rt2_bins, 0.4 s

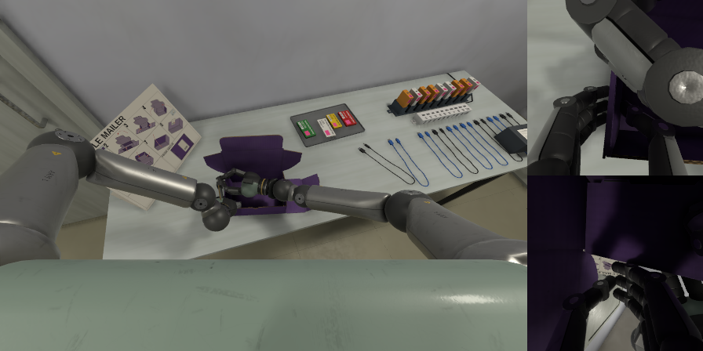R 491 152 120, 26 95 -16, -94 21 -26, 0, tips 0 -7 145, 23 5 145, 0 7 147, -23 2 146. L 429 141 39, 52 4 -85, 7 -100 0, 11, tips 0 14 143, 23 -14 145, 0 -15 145, -23 -15 145. Base. Head 0 60. Camera 121 0 801, 50 0 -87, 0 -100 0

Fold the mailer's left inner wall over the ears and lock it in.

0 128 124 115 128 128 128 255 128 128 128 128 128 128 128 128 128 128 128 128 128 128 128 128 128 128 254 128 134 132 128 125 129 128 126 128 128 126 129 128 128 128 128 128
